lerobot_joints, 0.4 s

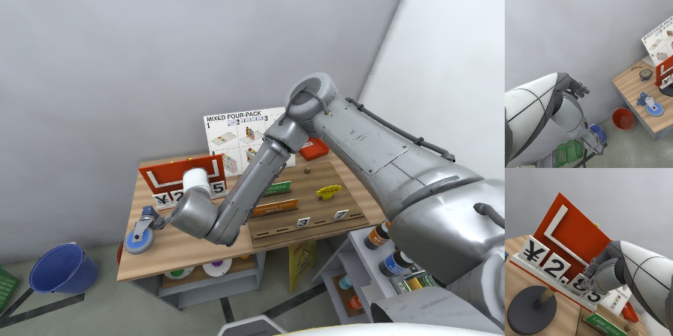R joints 86 18 -113 119 20 -99 132, 543 72 1073, 37 -6 -93, 93 5 37, 0, tips 17 43 135, 25 57 137, 6 59 135, -12 58 131. L joints -4 83 51 126 92 -100 30, 419 531 1414, 0 0 -100, -100 0 0, 104, tips 9 10 133, 25 -112 135, 7 -113 135, -11 -113 131. Torso joints 911. Base. Head -12 48. Camera 132 -13 1608, 65 -14 -75, -21 -98 0
{"right_j1.pos": 85.8, "right_j2.pos": 18.4, "right_j3.pos": -113.0, "right_j4.pos": 118.9, "right_j5.pos": 19.7, "right_j6.pos": -99.0, "right_j7.pos": 131.8, "right_grip.pos": 0, "right_thumb_x.pos": 17.2, "right_thumb_y.pos": 42.7, "right_thumb_z.pos": 135.1, "right_index_x.pos": 24.9, "right_index_y.pos": 57.5, "right_index_z.pos": 136.6, "right_middle_x.pos": 6.1, "right_middle_y.pos": 59.1, "right_middle_z.pos": 135.4, "right_ring_x.pos": -11.6, "right_ring_y.pos": 57.5, "right_ring_z.pos": 131.2, "left_j1.pos": -4.3, "left_j2.pos": 82.9, "left_j3.pos": 50.5, "left_j4.pos": 126.0, "left_j5.pos": 91.7, "left_j6.pos": -100.1, "left_j7.pos": 30.1, "left_grip.pos": 100, "left_thumb_x.pos": 8.8, "left_thumb_y.pos": 9.9, "left_thumb_z.pos": 133.1, "left_index_x.pos": 24.9, "left_index_y.pos": -112.5, "left_index_z.pos": 134.8, "left_middle_x.pos": 6.5, "left_middle_y.pos": -112.6, "left_middle_z.pos": 135.3, "left_ring_x.pos": -11.3, "left_ring_y.pos": -113.3, "left_ring_z.pos": 131.3, "t1.pos": 911.1, "forward.pos": 0.0, "left.pos": 0.0, "turn_left.pos": 0.0, "pan.pos": -12.0, "tilt.pos": 48.1}

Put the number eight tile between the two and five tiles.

{"right_j1.pos": 85.7, "right_j2.pos": 18.1, "right_j3.pos": -113.3, "right_j4.pos": 118.4, "right_j5.pos": 19.6, "right_j6.pos": -98.7, "right_j7.pos": 132.0, "right_grip.pos": 0, "right_thumb_x.pos": 15.2, "right_thumb_y.pos": 62.7, "right_thumb_z.pos": 128.1, "right_index_x.pos": 22.7, "right_index_y.pos": 44.5, "right_index_z.pos": 131.3, "right_middle_x.pos": 6.6, "right_middle_y.pos": 55.4, "right_middle_z.pos": 133.9, "right_ring_x.pos": -11.4, "right_ring_y.pos": 55.3, "right_ring_z.pos": 130.4, "left_j1.pos": -4.3, "left_j2.pos": 82.9, "left_j3.pos": 50.5, "left_j4.pos": 126.0, "left_j5.pos": 91.7, "left_j6.pos": -100.1, "left_j7.pos": 30.1, "left_grip.pos": 100, "left_thumb_x.pos": 8.8, "left_thumb_y.pos": 9.9, "left_thumb_z.pos": 133.1, "left_index_x.pos": 24.9, "left_index_y.pos": -112.5, "left_index_z.pos": 134.8, "left_middle_x.pos": 6.5, "left_middle_y.pos": -112.6, "left_middle_z.pos": 135.3, "left_ring_x.pos": -11.3, "left_ring_y.pos": -113.3, "left_ring_z.pos": 131.3, "t1.pos": 911.1, "forward.pos": 0.0, "left.pos": 0.0, "turn_left.pos": 0.0, "pan.pos": -12.0, "tilt.pos": 48.1}
